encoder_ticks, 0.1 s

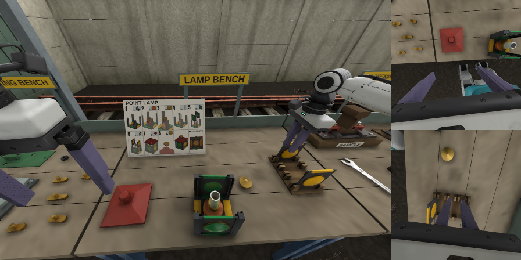R joints 98 69 -92 87 93 -94 -66, 474 -448 174, 2 1 -100, 99 -11 2, 26. L joints 123 53 -86 124 123 -103 75, 310 199 316, 0 0 -100, 0 -100 0, 128. Torso joints 383. Base. Head -9 37. Camera 156 -13 546, 79 -12 -61, -15 -99 0
3162,2831,997,3035,3103,977,1301,26,3442,2648,1066,3457,3452,881,2907,128,383,0,0,2048,1950,2472

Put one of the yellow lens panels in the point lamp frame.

3143,2793,1005,2873,3082,992,1171,26,3442,2649,1065,3456,3452,880,2906,128,383,0,0,2048,1949,2472
